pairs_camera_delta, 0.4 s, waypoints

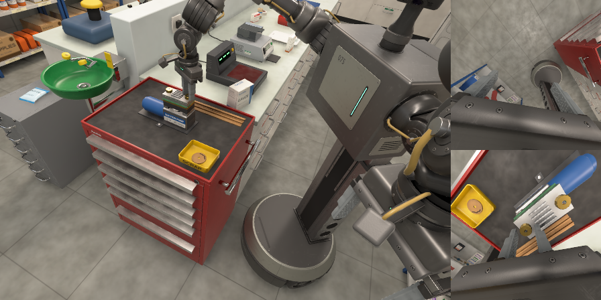R -135 -206 917, -10 69 72, -60 -62 51, 34. L 189 138 339, -10 69 72, -21 -72 66, 110. Camera 1576, 10 -69 -72

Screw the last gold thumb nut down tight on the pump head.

R: position x=-1 y=+1 z=+0 rotation rx=+5.5 ry=-38.3 rz=-39.8 | L: position x=-1 y=+1 z=+0 rotation rx=+0.0 ry=+0.1 rz=+0.0
